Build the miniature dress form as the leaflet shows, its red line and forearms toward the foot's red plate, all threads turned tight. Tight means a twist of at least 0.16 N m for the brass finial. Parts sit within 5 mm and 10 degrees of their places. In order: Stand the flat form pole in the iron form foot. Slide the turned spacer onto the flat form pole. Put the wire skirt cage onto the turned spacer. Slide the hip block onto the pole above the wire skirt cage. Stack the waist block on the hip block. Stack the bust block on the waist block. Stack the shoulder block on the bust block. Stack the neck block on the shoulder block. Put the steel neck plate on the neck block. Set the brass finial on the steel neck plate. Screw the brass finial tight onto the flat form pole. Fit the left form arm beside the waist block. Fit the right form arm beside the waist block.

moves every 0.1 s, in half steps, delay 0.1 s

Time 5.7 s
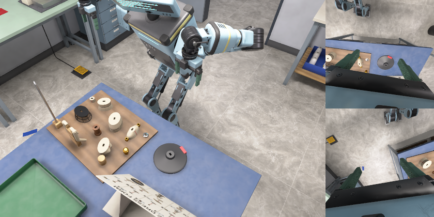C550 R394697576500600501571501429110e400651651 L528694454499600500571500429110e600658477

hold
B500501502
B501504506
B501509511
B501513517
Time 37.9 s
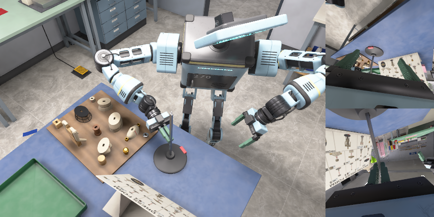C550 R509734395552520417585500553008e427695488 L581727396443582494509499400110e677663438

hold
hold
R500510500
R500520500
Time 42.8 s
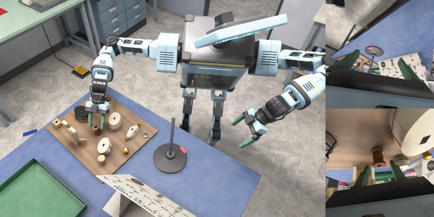C550 R412759431485575436597499477056e429709541 L581727396443582494509499400110e677663438

hold
hold
R499500503500500500460
R498500501500500500460
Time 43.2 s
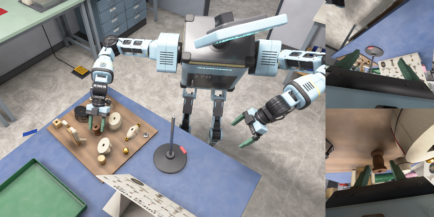C550 R412762430485575436597499477056e428709540 L581727396443582494509499400110e677663438

R500500500500500500460
R502500499500500500462
hold
R500500500
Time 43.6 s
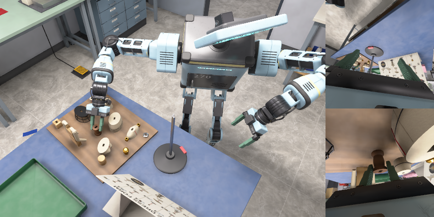C550 R412762430485575436597499477037e428709540 L581727396443582494509499400110e677663438

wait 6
R499500498
hold
hold
hold
R498478501 L486486507498496505500
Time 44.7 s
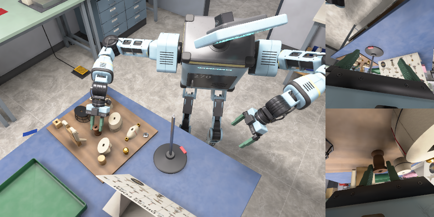C550 R412762430485575436597499477037e428709540 L581727396443582494509499400110e677663438

R500454500 L469468514499494512500
R509422495500496500500 L448446522498490521500
R524402490500492500500e496490493 L433430528497484529500
R552398478500482500500 L421416534495482534500
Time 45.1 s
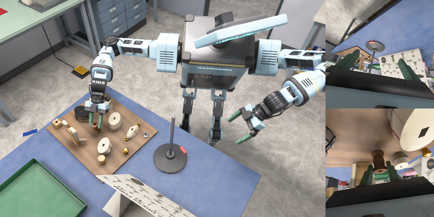C550 R412756430485575436597499477037e429710541 L577722398438578492512500401110e677660439

R572410470500472500500 L419412535493482535500
R565432473500474500500 L440434527494486528500
R546458481502482499500 L464460517498492517500
R536470483500486500500 L476472510497494513500e486478512
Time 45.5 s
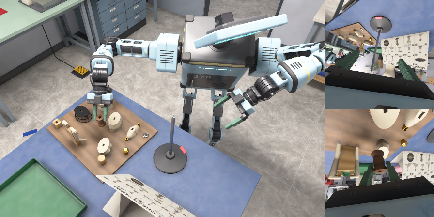C550 R425734425496575434600500493037e427707536 L559704405423560479526500404110e671648444

R535472484500488500500 L477474507497494511500e483474515
R536470486499486498500 L478474509497494511500e482476514
R540466486499484498500 L476474510497496511500e489488506
R556454478500480500500 L476474510497496511500e494500497
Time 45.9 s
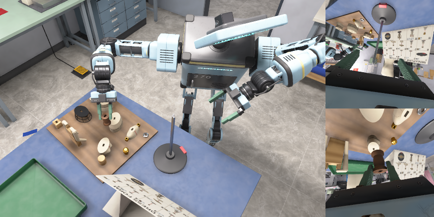C550 R432727421502576434600500503037e425705531 L554698407419553474531501405110e667643447

R569444473500474500500 L480478508497494508500e496504493
R580432468500470500500 L487482505499496507500e499504494
R590426465500466500500 L494492501500498504500e501502497
R598418463500464500500 Le500502500
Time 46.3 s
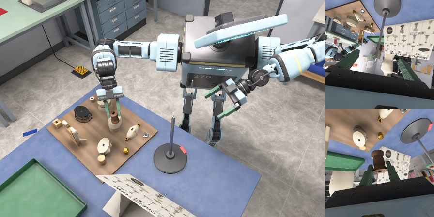C550 R446716416514575436598500521037e423700521 L550693409417547471533501406110e666643447

R600418462500462500500 L500500500
R598416463500462500500
R598418463499462498500
R599418465499462498500e527444412
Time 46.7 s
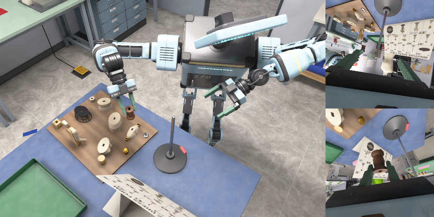C550 R467698408531576442588500547037e424689503 L549693409416546471534501406110e666643447

R599418465500464500500e535446410
R599418465500464500500e544444410
R597418466499462498500e553442414
R594422467499464498500e561446417
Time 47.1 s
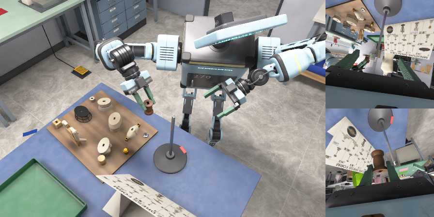C550 R489680400545576453572500570037e432676484 L549693409416546470534501406110e666643446

R589428468499466498500e566450423
R570462475500474500500e551472442
R542512485498484501500
R517540494
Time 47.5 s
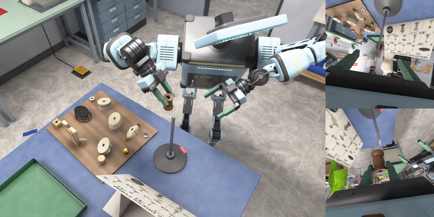C550 R507666393555576466553500585037e445666468 L550693409416546470534501406110e666643447

R502538499499498498500
R498524501
hold
hold
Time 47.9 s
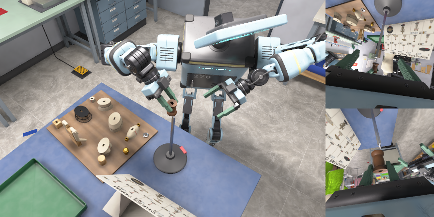C550 R509673393557575467550501587037e443669467 L549693409416546471534501406110e666643446

hold
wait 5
R500502500
R501504502
R504508503
